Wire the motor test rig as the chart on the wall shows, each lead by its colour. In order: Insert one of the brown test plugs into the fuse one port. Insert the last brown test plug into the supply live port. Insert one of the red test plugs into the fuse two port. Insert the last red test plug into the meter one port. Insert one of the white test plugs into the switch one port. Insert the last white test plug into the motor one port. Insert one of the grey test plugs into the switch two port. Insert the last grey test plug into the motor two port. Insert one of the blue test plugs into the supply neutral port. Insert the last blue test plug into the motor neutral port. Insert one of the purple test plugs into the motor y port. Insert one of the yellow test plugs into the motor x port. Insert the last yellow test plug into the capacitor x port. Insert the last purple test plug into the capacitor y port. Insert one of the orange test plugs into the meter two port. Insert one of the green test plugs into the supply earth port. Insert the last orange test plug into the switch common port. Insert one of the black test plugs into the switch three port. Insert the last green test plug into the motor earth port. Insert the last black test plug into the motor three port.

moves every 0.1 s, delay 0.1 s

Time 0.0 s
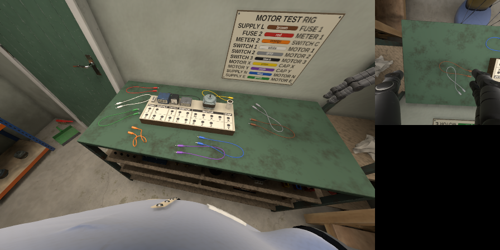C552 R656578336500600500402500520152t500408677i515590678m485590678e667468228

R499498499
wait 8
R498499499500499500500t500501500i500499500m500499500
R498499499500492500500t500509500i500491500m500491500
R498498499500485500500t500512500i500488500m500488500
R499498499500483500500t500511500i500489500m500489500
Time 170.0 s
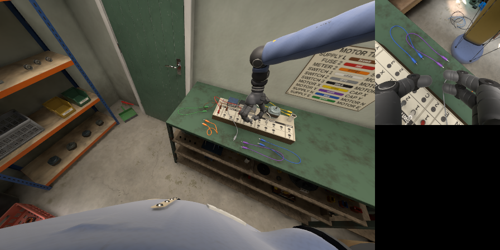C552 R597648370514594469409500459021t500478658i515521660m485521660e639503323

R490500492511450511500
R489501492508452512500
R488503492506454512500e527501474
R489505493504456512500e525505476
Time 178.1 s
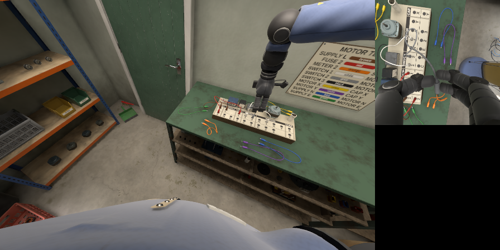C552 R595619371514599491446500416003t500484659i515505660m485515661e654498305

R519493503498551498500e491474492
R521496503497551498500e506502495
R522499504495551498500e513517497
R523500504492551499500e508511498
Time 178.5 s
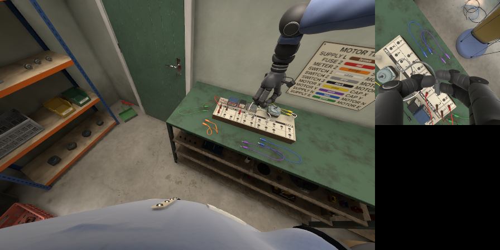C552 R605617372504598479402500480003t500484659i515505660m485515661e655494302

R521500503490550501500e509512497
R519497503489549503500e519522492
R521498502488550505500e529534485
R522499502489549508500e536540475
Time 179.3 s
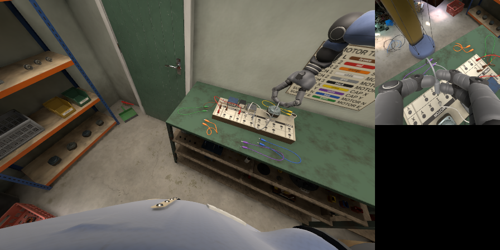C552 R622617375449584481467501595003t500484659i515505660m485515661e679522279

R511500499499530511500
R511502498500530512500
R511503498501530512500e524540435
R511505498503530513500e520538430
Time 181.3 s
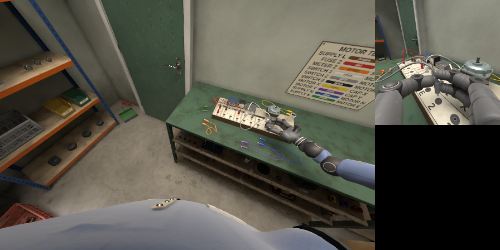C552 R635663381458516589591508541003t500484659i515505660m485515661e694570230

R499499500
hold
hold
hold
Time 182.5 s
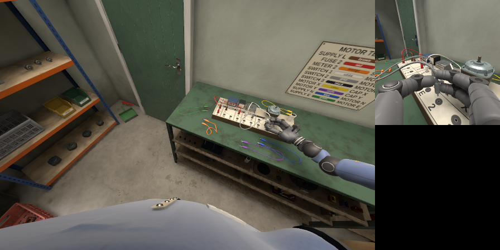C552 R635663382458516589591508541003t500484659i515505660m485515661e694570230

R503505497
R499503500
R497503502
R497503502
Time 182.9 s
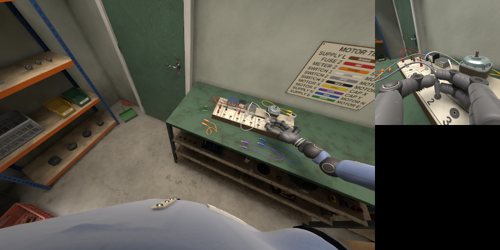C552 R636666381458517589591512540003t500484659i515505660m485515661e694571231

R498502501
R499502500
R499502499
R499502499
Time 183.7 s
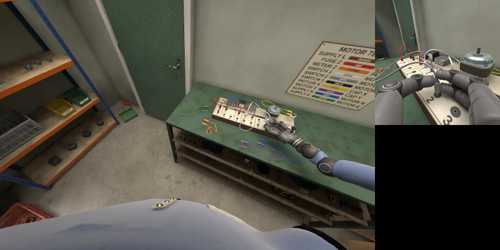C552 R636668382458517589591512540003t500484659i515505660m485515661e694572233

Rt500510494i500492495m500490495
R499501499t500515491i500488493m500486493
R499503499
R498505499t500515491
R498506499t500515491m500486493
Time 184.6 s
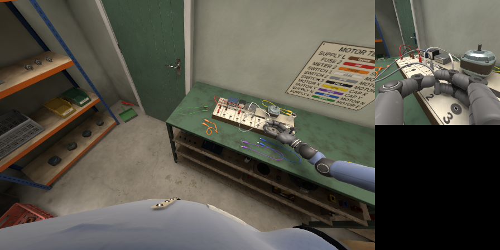C552 R636670382459517589591511540001t500485658i515503659m485514660e694575234

R499505498
hold
hold
R499502498t500514492i500492494m500487493
R499499498t500506496i500502498m500495496
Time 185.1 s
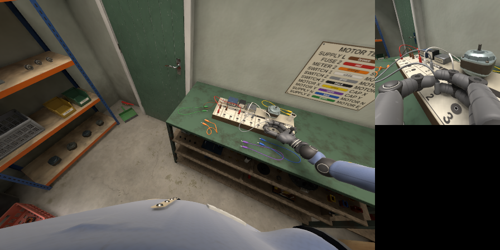C552 R636670382459517589591511540001t500485658i515503659m485514660e694575233

R499499498t500496500i500513501m500503499
Rt500493501i500516501m500506500
R499498497t500493501i500516501m500506500
R499497497t500494500i500509500m500506500
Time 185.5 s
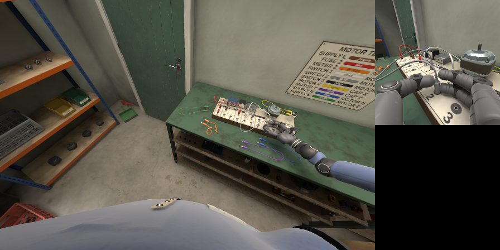C552 R636670382458517589591512540014t500480659i515515660m485517660e694574232

Rt500498500i500503500m500505500
R499498499
Rt500501500m500501500
Rm500499500
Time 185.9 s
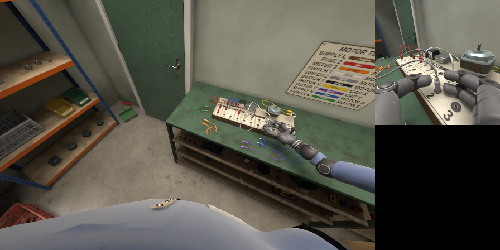C552 R636670381458517589591512540022t500477659i515521660m485523660e694574232

Rm500498500
R499498499m500498500
R500497496
R502496492
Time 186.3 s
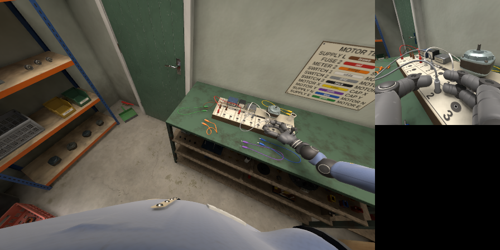C552 R636670381458517589591512540021t500478658i515521660m485521660e694574231

R506493484
R509488477499500500500
R510478471496498498500
R508470470492496495500
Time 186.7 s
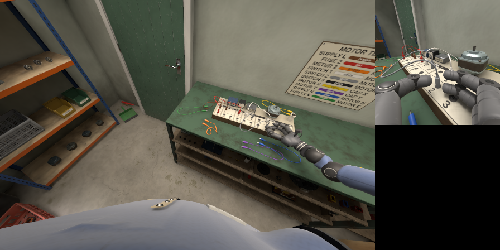C552 R639666373458519589591512540021t500478658i515521660m485521660e695568219

R502470478488492492500
R497474489486488490500
R495477494485486490500
R495480496485483488500
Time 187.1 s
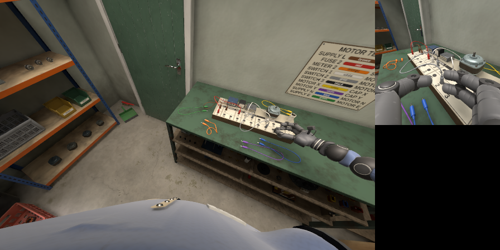C552 R640655365451539578586508550021t500478658i515521660m485521660e695559205

R495484497486479486500
R495485499486477486500
R494487500486475485500
R492489500488470481500e503490563
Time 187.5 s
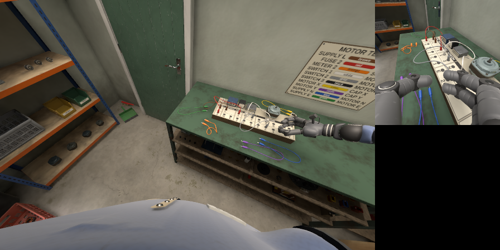C552 R638649363441563551569505572021t500478658i515521660m485521660e695557216

R491491501489467479500
R491491501490462476500
R490493501493459475500
R489495499497457474500e483472581
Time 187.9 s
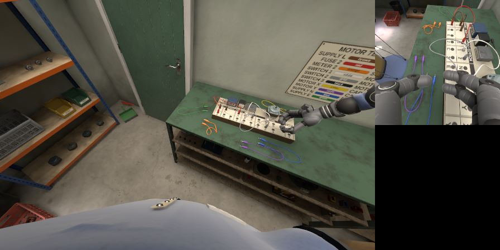C552 R635647362449585513526501597021t500478658i515521660m485521660e693550247

R488496498501455474500e480471571
R488497496505453475500e482475554
R489498495508453477500e486482537
R490497495510452481500e491486522
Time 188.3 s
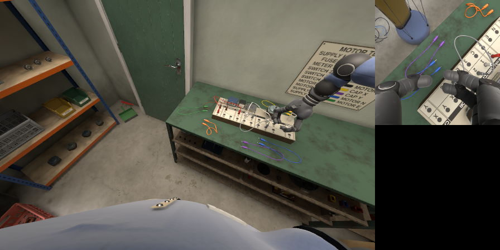C552 R632647359483598494458498591021t500478658i515521660m485521660e688539267

R490498495511452486500e497491506
R490499495511451490500e502497494
R491500494509452494500e506503485
R491502495507453498500e507505481
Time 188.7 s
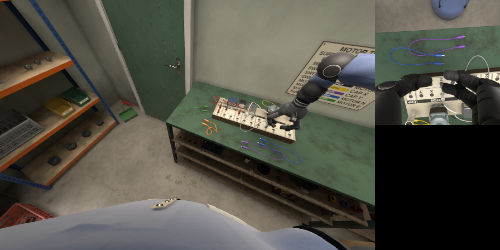C552 R629647358502600506408500538021t500478658i515521660m485521660e688537266

R492506496504455500500e506506484
R492510496502455500500e505504488
R491517495501456500500e502503495
R490524495501456501500e500506500
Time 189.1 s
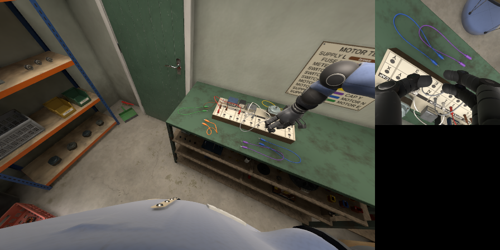C552 R625651357497599511405500469021t500478658i515521660m485521660e689539263

R490531495500459501500e500511504
R491538495501461500500e498515509
R493534496501471500500e498512509
R494524496501481500500
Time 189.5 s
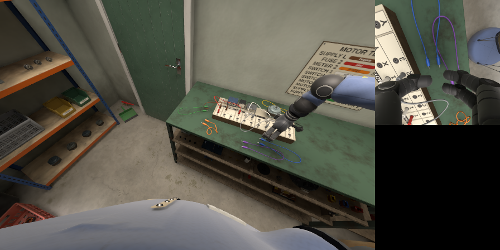C552 R622666355491599507439500420021t500478658i515521660m485521660e688542267

R496512497501491500500
hold
R498498499500500500500
hold
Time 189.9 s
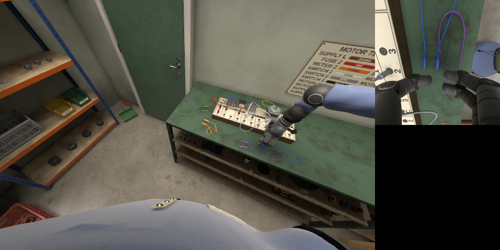C552 R621672354490599506450500414021t500478658i515521660m485521660e688544268

hold
hold
R505506496
R512514493500501500500
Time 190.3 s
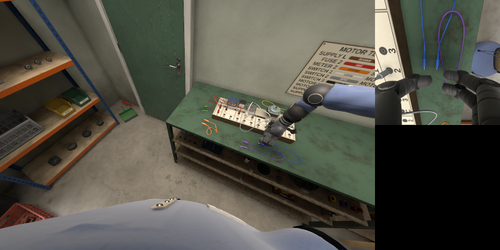C552 R621672354490599506450500414021t500478658i515521660m485521660e688544267

R518523490500502500500
R519527489500502500500
R513526491
R505520496
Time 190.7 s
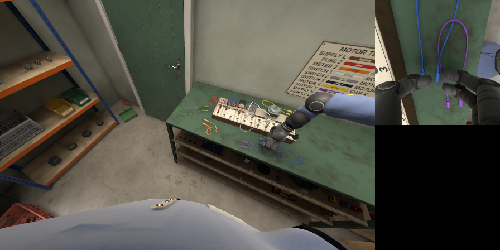C552 R629683350490599506448500415021t500478658i515521660m485521660e690550263

R498512499e499503504
R495505502
R494502503
R494502502
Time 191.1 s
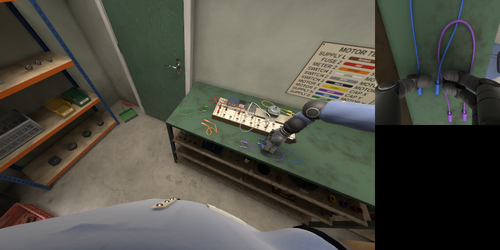C552 R628689350490599506448500415021t500478658i515521660m485521660e689551266

R496501501
R497501500
hold
Ri500501502m500500501
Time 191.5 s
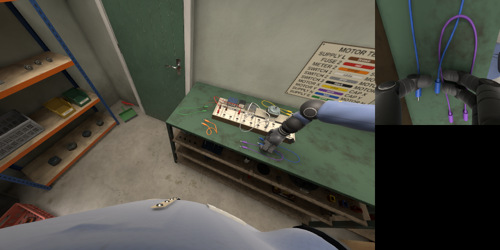C552 R627690351490599506448500415020t500478658i515520659m485520659e689552267

hold
hold
Rt500500501m500501501
Ri500502503
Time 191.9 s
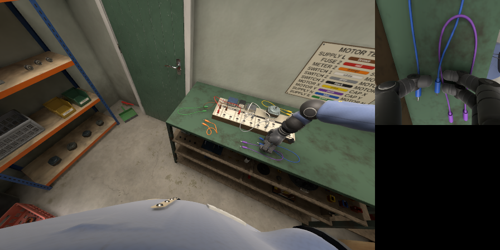C552 R627689351490599506448500415019t500478658i515520659m485520660e689552267

Rt500505501i500496502m500496501
Rt500505500i500496501
Rt500505500i500496501m500495500
Rt500504500i500496501m500495500
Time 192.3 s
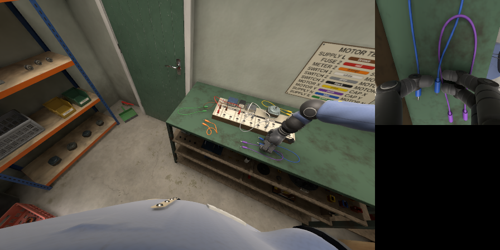C552 R627689351490599506448500415012t500482659i515517659m485517660e689552267

Rt500503500i500496501m500495500
Rt500504500i500496501m500495500
Rt500499500i500496501m500499500
Ri500496501
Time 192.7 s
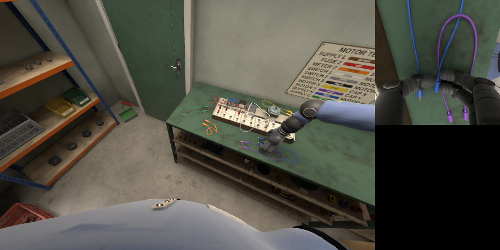C552 R627689351490599506448500415006t500485659i515513659m485514660e689552267

Ri500495501m500501500
hold
Ri500496500
Ri500496500
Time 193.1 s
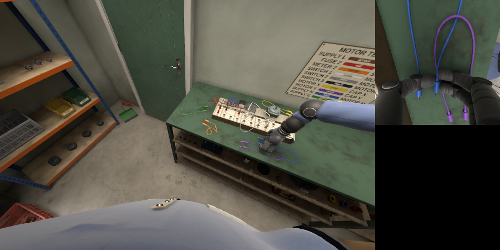C552 R627689351490599506448500415006t500483659i515509660m485514660e689552267

Ri500496500
Ri500496501
Ri500496501
Rt500502499i500500501
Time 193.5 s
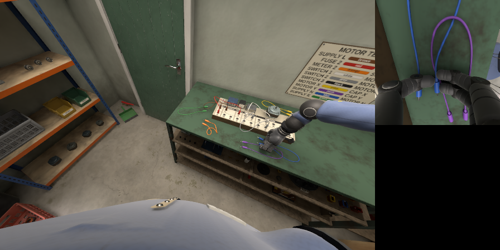C552 R627689351490599506448500415005t500483659i515506659m485514660e689552267

Rt500504498i500499499m500497499
Rt500506498i500498499m500496499
R500499499t500504498i500499499m500497499
R500496499
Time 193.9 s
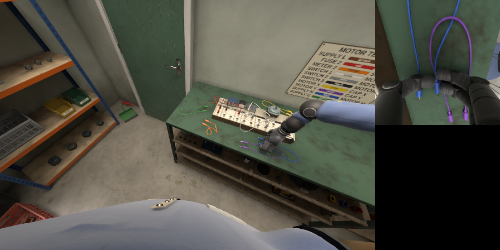C552 R627689351490599506448500415002t500485658i515506659m485514660e689552267

R499492499t500504498i500498499m500496499
R498486499i500497499
R499478499t500502499i500498500m500497499
R499471499t500503499
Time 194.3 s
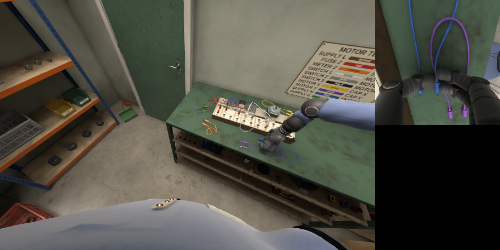C552 R627685351490599506448500415002t500485658i515506659m485514660e689550264

R498474500
R499487499t500504498m500496498
R499496500t500503499m500497499
hold
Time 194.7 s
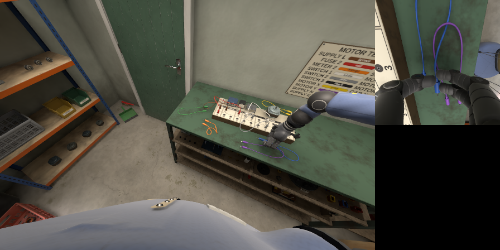C552 R627677351490599506448500415002t500486659i515506660m485514660e690548263

hold
Rt500503498
R499496500500503499500
R501486503498513496500e496493510
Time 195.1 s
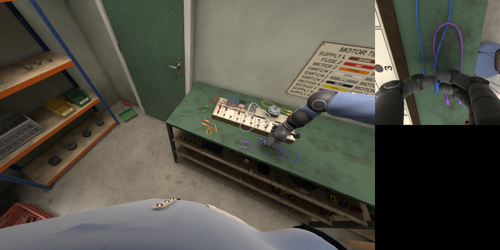C552 R627678351490599506447500415002t500486659i515506660m485514661e690548263

R503474507495524494500e492485520
R503465510492530493500i500497498m500496498
R505461510490532492500t500504498
R506456509489534493500t500505498i500496498m500495498
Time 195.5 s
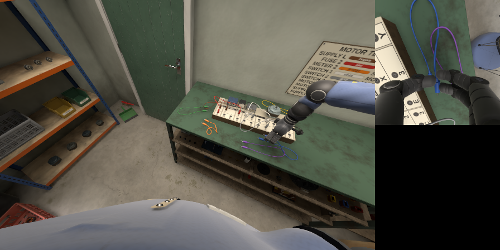C552 R629665354499600500420499440002t500486659i515506660m485514661e686539273

R507453508488534494500t500505497m500495497e486477527
R508454507489531496500t500506497i500496498m500494497e486476523
R507456506489528497500i500495497e485468520
R507456503489528499500e482458518
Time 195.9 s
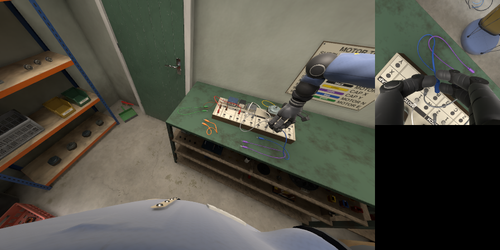C552 R633646357502599483401499485001t500486659i515505660m485514661e680528281

R508452503488530500500t500506496e481451513
R509449502488531501500m500493497e480452510
R510445501488533503500e480452505
R511442499488535504500e482455499
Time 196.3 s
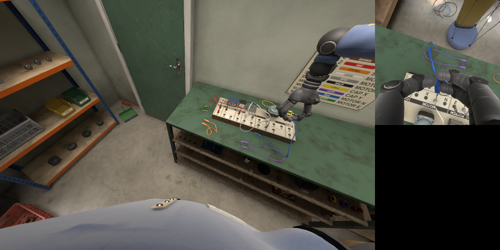C552 R637625358489594469405499531001t500486659i515505660m485514661e672506283

R510442497488536506500e487462492
R509444494489536508500e494471485
R508444493491536509500e503481475
R506448492492534510500e512494465
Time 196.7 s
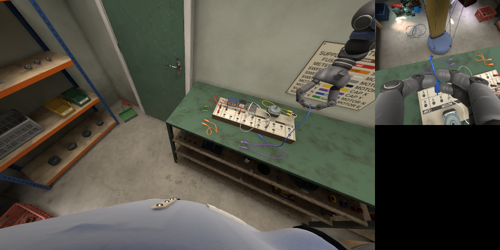C552 R641600356461587468437500577001t500486659i515505660m485514661e671492273

R504454490494531510500e519505458
R503459490496528510500e525518452
R501465491497525510500e528531450
R499469491498524509500e528538448
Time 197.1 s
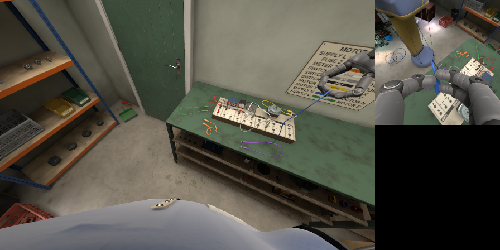C552 R643580353438577487478500598001t500486659i515505660m485514661e682499251

R498472491499522508500
R498475491500521508500
R498478490501521508500
R497480490502520508500
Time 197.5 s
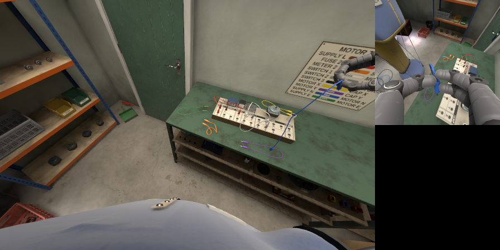C552 R642569351428569509512500599001t500486659i515505660m485514661e692520227

R497486493501514506500
R498494497
hold
hold
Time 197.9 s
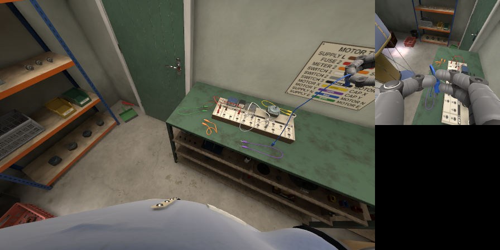C552 R642565349427564522528500596001t500486659i515505660m485514661e693529220

hold
hold
hold
R498499497
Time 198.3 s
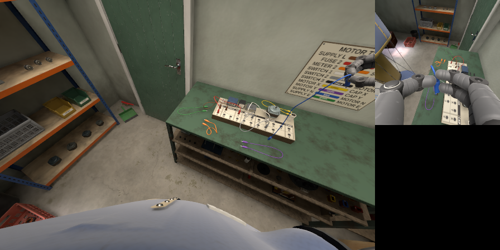C552 R642565349426564522528500596001t500486659i515505660m485514661e694529219

hold
hold
hold
hold
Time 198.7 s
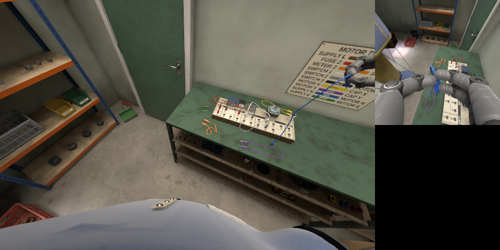C552 R642565349426564521528500596001t500486659i515505660m485514661e694530219

hold
hold
hold
hold
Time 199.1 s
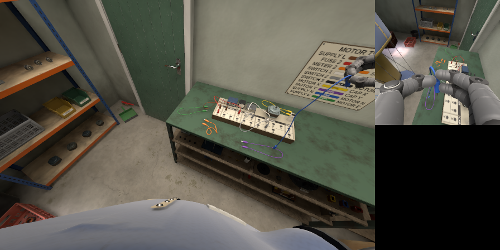C552 R642565349426564521528500596001t500486659i515505660m485514661e694530219

hold
hold
hold
hold
